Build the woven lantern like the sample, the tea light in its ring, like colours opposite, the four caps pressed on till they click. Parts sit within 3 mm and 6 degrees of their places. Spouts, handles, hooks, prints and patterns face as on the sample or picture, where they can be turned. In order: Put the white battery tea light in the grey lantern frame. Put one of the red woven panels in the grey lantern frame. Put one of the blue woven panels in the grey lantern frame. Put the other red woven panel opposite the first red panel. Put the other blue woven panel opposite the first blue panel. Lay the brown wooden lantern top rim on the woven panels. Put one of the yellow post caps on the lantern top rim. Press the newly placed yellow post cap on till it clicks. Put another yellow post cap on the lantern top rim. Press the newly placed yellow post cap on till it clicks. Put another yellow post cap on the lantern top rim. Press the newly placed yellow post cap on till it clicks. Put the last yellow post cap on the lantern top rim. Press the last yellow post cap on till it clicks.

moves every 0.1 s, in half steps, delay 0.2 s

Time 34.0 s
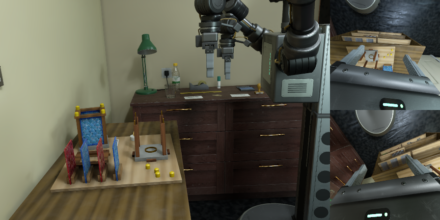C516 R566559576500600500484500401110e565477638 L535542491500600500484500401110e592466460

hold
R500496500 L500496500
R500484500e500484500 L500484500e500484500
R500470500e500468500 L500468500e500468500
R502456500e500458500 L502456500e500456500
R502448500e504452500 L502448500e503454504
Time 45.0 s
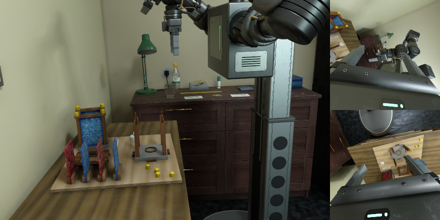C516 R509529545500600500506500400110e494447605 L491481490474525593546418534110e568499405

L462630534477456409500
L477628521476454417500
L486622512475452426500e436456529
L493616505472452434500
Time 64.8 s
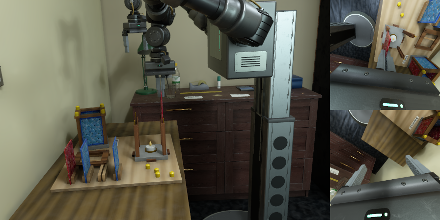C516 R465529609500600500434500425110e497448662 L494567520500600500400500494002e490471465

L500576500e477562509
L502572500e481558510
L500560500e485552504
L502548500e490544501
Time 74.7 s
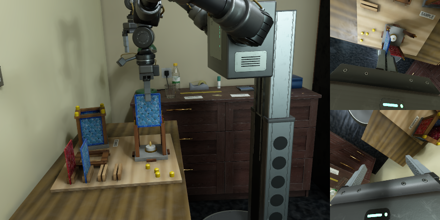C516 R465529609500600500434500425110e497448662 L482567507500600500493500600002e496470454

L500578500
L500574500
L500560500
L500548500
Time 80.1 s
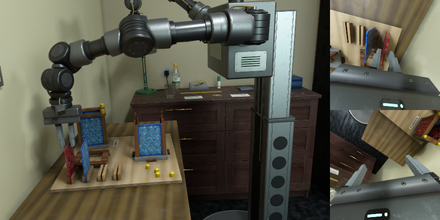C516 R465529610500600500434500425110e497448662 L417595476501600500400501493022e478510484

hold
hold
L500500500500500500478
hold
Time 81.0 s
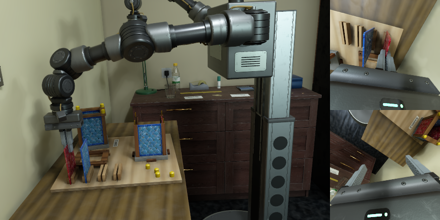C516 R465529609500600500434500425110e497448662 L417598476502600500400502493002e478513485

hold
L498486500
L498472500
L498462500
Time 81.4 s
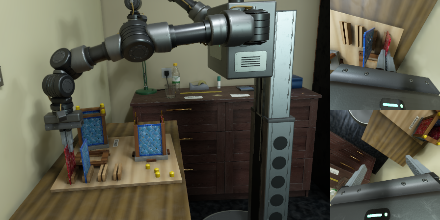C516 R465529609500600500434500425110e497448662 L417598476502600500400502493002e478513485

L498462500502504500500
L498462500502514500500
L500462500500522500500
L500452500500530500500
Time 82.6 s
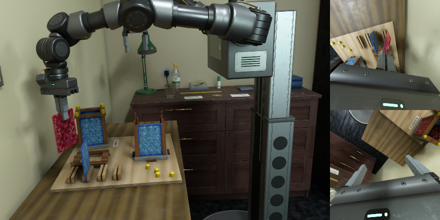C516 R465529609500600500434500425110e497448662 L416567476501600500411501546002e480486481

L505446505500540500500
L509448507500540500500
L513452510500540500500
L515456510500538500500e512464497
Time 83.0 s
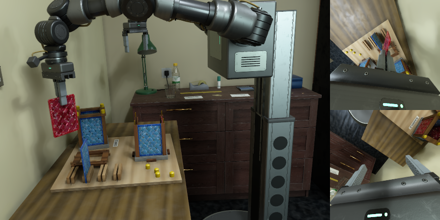C516 R465529609500600500434500425110e497447662 L417557476501600500425501566002e482481482

L517460512502538500500e510470497
L518464514502540498500e517464492
L522466517500540498500e521458490
L526470521500540500500
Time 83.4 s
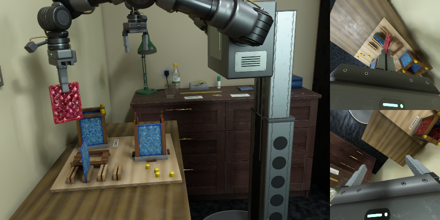C516 R465529609500600500434500425110e497448662 L420547479500600500450500587002e486471481

L527474523500538500500
L529476524500538500500e520472480
L533480526502540500500e521474476
L535484528502540500500
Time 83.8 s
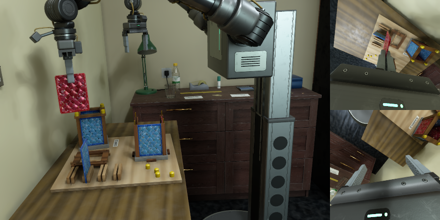C516 R465529609500600500434500425110e497448662 L425541483501600500474500596002e489464479

L539488531500540500500
L542492533500540500500
L546496536500538498500
L546498538500538500500
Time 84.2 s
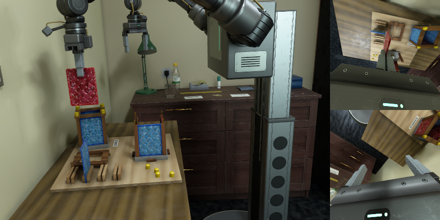C516 R465529609500600500434500425110e497448662 L432538489500600500503500600002e494458474

L546500538500540500500e515492476
L546500538502540500500e513496477
L548500536502538498500e512492485
L548500538500540498500
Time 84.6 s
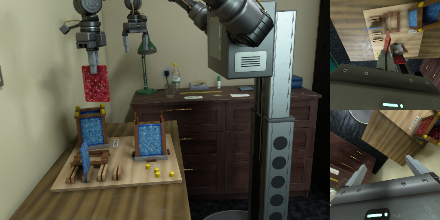C516 R465529610500600500434500425110e497448662 L442537496500600499531501595002e498454470

L548498540500540500500
L548498540500538500500
L548500538500538500500
L548500538500540498500
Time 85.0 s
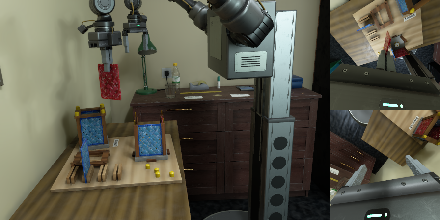C516 R465529609500600500434500425110e497448662 L452538504500600500557500582002e501452468

L546500536502540498500
L542506533502540500500
L537514531500538500500
L529524524500538500500
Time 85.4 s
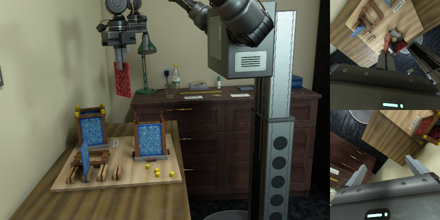C516 R465529609500600500434500425110e497448662 L461537512500600500578500562002e503449468

L522532519500540500500
L513544512500540500500
L505550505500538500500e483518508
L502550500500534498500
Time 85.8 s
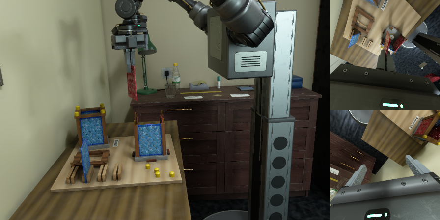C516 R465529610500600500434500425110e497448662 L468542518500600500593501538002e502450469

L502544500500528500500
L500534500500520500500
L500526500500514500500
L500518500
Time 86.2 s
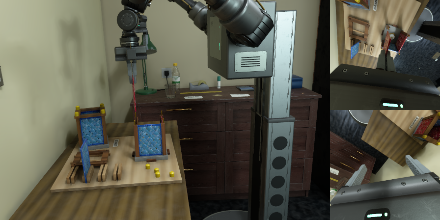C516 R465529609500600500434500425110e497448662 L469552518500600500599500514002e498454470

L500514500
hold
L500502500
hold
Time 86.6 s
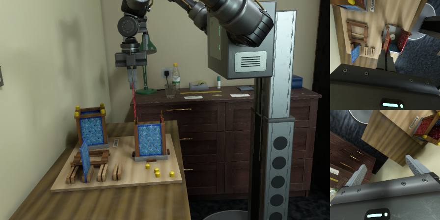C516 R465529609500600500434500425110e497448662 L469557518500600500600500507002e496457471

hold
L500510500502502500500
L500522500
L500528498
L500528498
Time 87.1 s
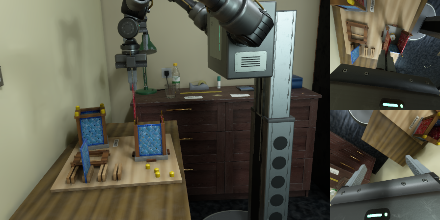C516 R465529610500600500434500425110e497448662 L469558518500600500600500507002e496458470

L500524500
L502526502
L502538500
L500556500
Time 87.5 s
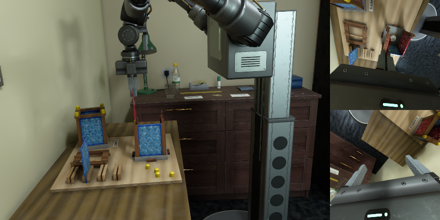C516 R465529609500600500434500425110e497448662 L468564518500600501600500507002e493462470

L498570500e472560499
L500576500e470570496
L500576500
L500572500
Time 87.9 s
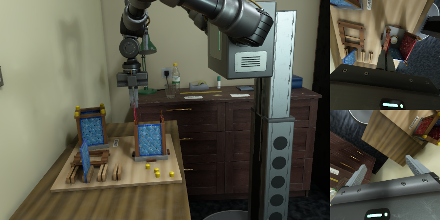C516 R465529609500600500434500425110e497448662 L468576518500600500600500507002e489470471

L502562500
L502548500
L500532500
L500518500
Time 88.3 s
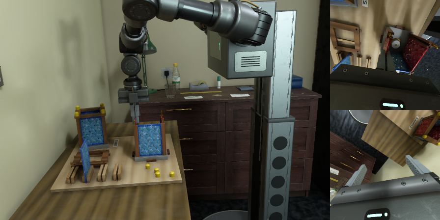C516 R465529609500600500434500425110e497448662 L469591518500600500600500507002e484483471

L500508500
hold
hold
hold
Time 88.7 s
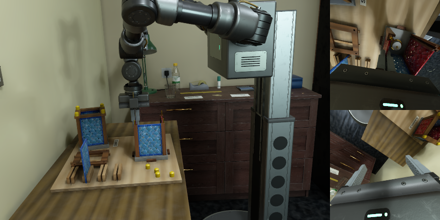C516 R465529609500600500434500425110e497448662 L468594518500600501600500507002e483487472

L500502500500500500514
hold
hold
hold
L500496500
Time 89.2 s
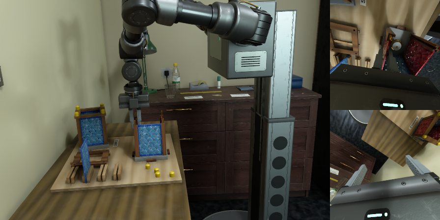C516 R465529609500600500434500425110e497448662 L468594518500600501600500507016e483487472

L500486500
L500474498
L500458498
L497446496500500500506
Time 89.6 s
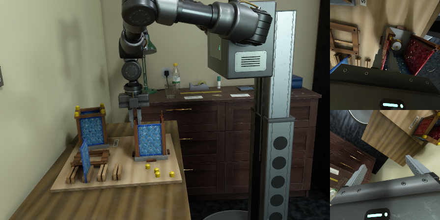C516 R465529609500600500434500425110e497448662 L468593518500600501600500507016e483486471

L482446482
L464454462
L445466441e519492462
L432476427e514504463
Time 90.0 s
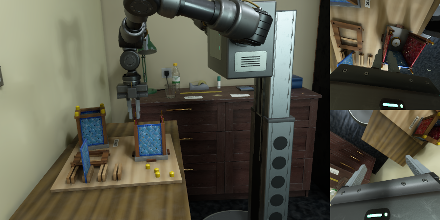C516 R465529610500600500434500425110e497448662 L467583517499600501600500507022e486479469

L427488421500500498500e510510471
L423492420e503522476
L425498423e498526486
L425502423e495530491
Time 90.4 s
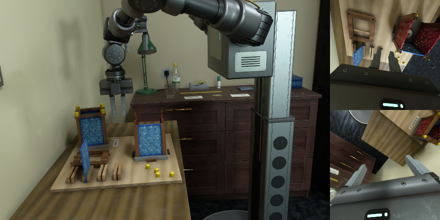C516 R465529609500600500434500425110e497448662 L454578503500600501600500507022e489478462

L428508425498502500500e489532505
L432514427e484532516
L444522443e483530520
L460530461e484536518
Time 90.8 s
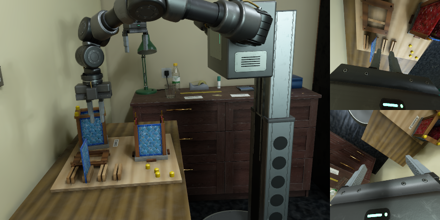C516 R465529609500600500434500425110e497448662 L438578486501600501600499506022e488484460

L478536479e487544510
L493536493
L498526498
L500516500
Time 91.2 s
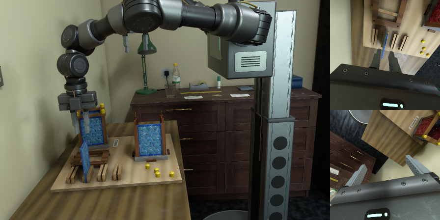C516 R465529609500600500434500425110e497448662 L429584477501600500600498506022e485492463

hold
hold
hold
L500500500
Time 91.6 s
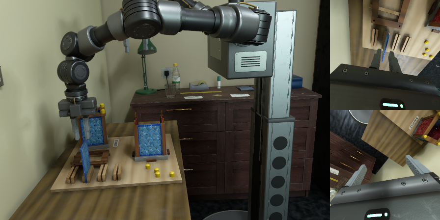C516 R465529609500600500434500425110e497448662 L429588477501600500600499506022e484495463

L500502500
L500512498500498498500
L500522498
L500536498500498498500
L502544500
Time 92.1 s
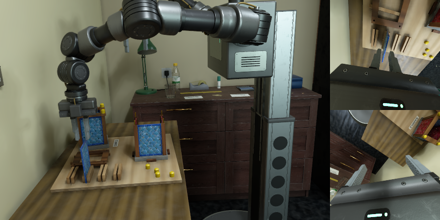C516 R465529609500600500434500425110e497448662 L429589477501600500600499506022e484496463

L502538500
L502524500
L500510500
hold
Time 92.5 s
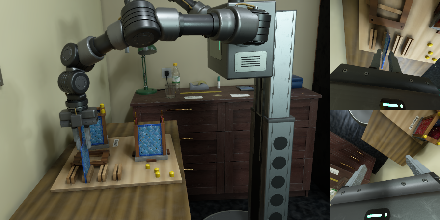C516 R465529609500600500434500425110e497448662 L429597477503600500600497507022e483501465

hold
L500500500500500500478
hold
hold
hold
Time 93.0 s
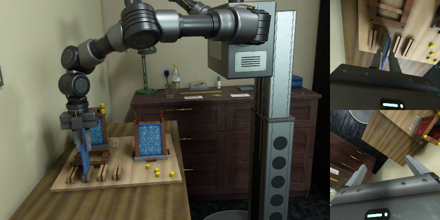C516 R465529609500600500434500425110e497448662 L429598477502600500600498507022e483502465

hold
hold
hold
hold
L500486500
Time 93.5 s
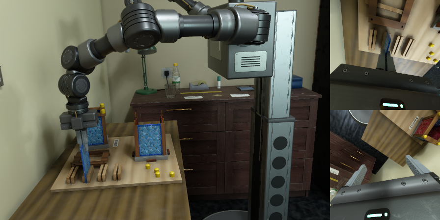C516 R465529609500600500434500425110e497448662 L429598477503600500600497507002e483502465

L500468500500498500500
L500440502500490500500
L502416504500482500500
L505402507500472502500
L513402510498464500500
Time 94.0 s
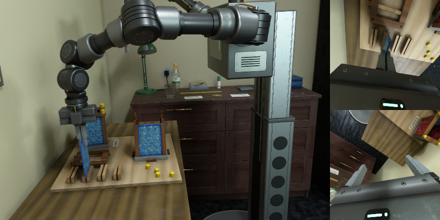C516 R465529609500600500434500425110e497448662 L429592477503600500600497510002e484498464

L518406518498460500500e517438494
L523414525500460500500e519436494
L529424530500460500500e521436496
L534430536500460500500e523440497
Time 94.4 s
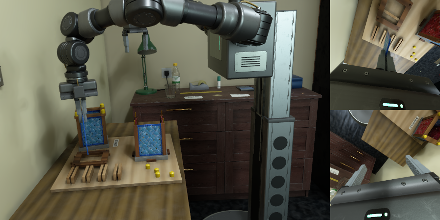C516 R465529609500600500434500425110e497448662 L431572479502600500594498533002e487486462

L539438541498460500500e522444501
L545444546500460500500e520450500
L550452552500460500500e522450503
L554458557500460500500e520456504
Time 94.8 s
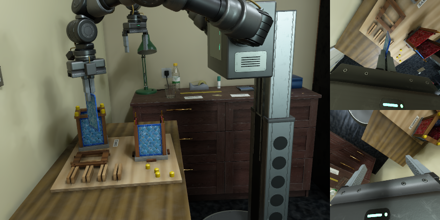C516 R465529609500600500434500425110e497448662 L438557486501600500581499559002e492473461

L557466561500460500500e519456510
L560470568500458500500e517464510
L566478572500460500500e509476511
L570482575500460500500e505482513
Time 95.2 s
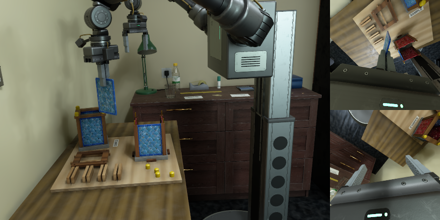C516 R465529609500600500434500425110e497448662 L449548498500600500561500579002e496463461

L573488577500460500500e505472525
L575496581502458498500e502474534
L575504581502460498500
L570514575500460500500
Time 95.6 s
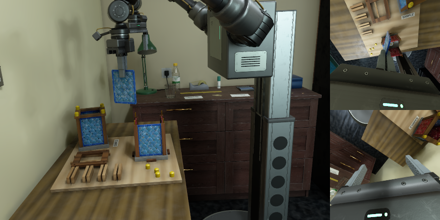C516 R465529609500600500434500425110e497448662 L463544513500600499536501593002e498457465

L555530559500462500500
L539544543502466500500
L521550523502474500500
L509546509500480500500
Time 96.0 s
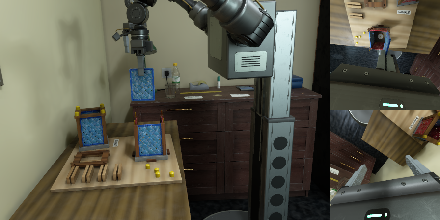C516 R465529610500600500434500425110e497448662 L478547529499600499508501600002e495457473

L502532502
L500518500
L500508500
hold
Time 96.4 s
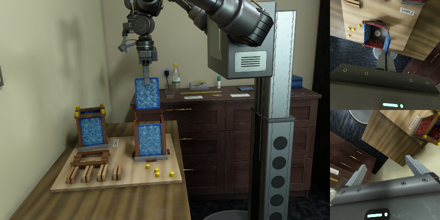C516 R465529609500600500434500425110e497448662 L480556532500600500493500600002e491463476

hold
hold
L498510500
L498522500
L500526500502498498500
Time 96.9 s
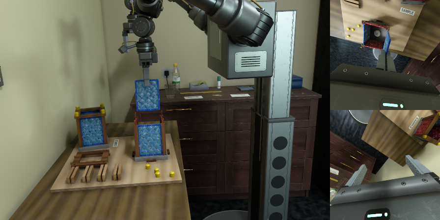C516 R465529609500600500434500425110e497448662 L480557532500600500493500600002e490463476

L500524500
L500524500500500500500
L500526500e493510511
L500540500
